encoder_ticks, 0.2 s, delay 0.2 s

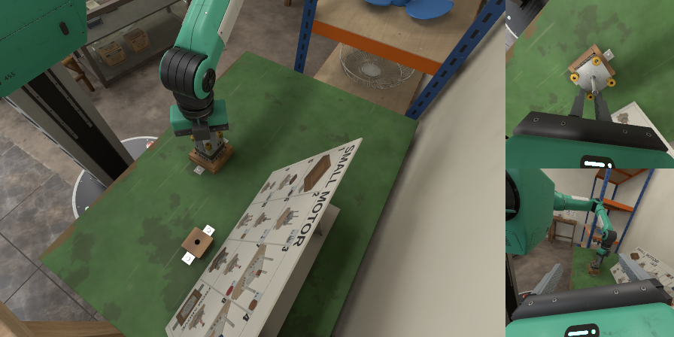R joints -26 49 44 133 -37 75 -82, 323 -309 329, 14 99 -7, 90 -10 42, 110. L joints 102 24 -118 109 -87 65 -147, 509 70 100, 0 0 -100, 75 66 1, 20. Torso joints 636. Base. Camera 795 -177 617, -27 42 -87, 84 54 0
1750,2602,2548,3557,1629,2904,1119,110,3213,2325,701,3292,1061,2785,376,20,636,0,0,2048

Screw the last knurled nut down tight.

1749,2599,2545,3556,1626,2905,1115,110,3220,2322,687,3293,1063,2768,1020,20,639,0,0,2048
